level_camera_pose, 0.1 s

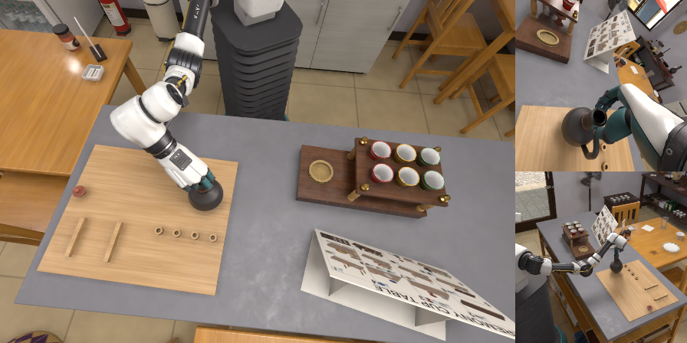R -139 593 238, 0 100 0, 81 0 -58, 32, tips 15 21 124, 24 68 126, 6 68 125, -10 40 59, -21 40 53. Base. Camera 791, 2 91 40, 100 -3 0
R465648310500600500581500442032t500500500i500500500m500500500r500500500l500500500 B500500500

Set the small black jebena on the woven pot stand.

R480645313500600500581500442017t503532490i497482495m499486495r500501499l500501499
